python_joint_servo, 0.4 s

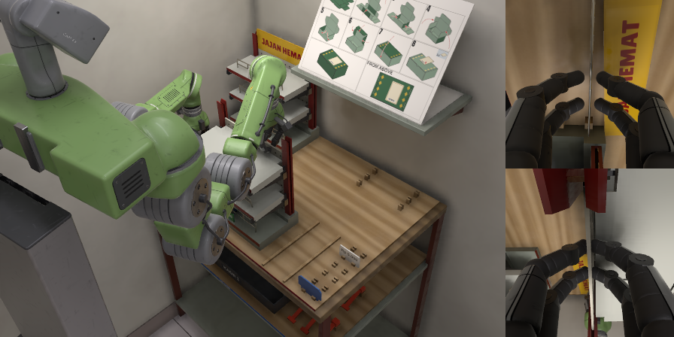R joints -15 17 66 33 133 139 -23, 598 -27 1118, 8 13 -99, -97 22 -5, 0, tips 19 -7 146, 18 7 146, -18 7 146, -18 -6 146. L joints 10 44 15 27 147 104 -54, 654 299 930, -1 0 -100, 98 -21 -1, 13, tips 18 14 146, 18 -14 146, -18 -14 146, -18 14 146. Torso joints 833. Base. Camera -390 -763 2062, 60 48 -64, 58 -81 -6
right.servo_j([-0.270, 0.292, 1.143, 0.574, 2.328, 2.422, -0.396])
right.gripper.move(0.000)
right.move_thumb(0.019, -0.007, 0.146)
right.move_index(0.018, 0.007, 0.146)
right.move_middle(-0.018, 0.007, 0.146)
right.move_ring(-0.018, -0.006, 0.146)
left.servo_j([0.174, 0.763, 0.268, 0.465, 2.569, 1.814, -0.950])
left.gripper.move(0.013)
left.move_thumb(0.018, 0.014, 0.146)
left.move_index(0.018, -0.014, 0.146)
left.move_middle(-0.018, -0.014, 0.146)
left.move_ring(-0.018, 0.014, 0.146)
torso.move(0.833)
base.move(0.000, 0.000, 0.000)

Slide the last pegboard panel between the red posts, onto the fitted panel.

right.servo_j([-0.270, 0.294, 1.142, 0.575, 2.330, 2.421, -0.396])
right.gripper.move(0.003)
right.move_thumb(0.019, -0.010, 0.147)
right.move_index(0.018, 0.010, 0.147)
right.move_middle(-0.018, 0.010, 0.147)
right.move_ring(-0.018, -0.009, 0.147)
left.servo_j([0.174, 0.765, 0.267, 0.465, 2.570, 1.814, -0.949])
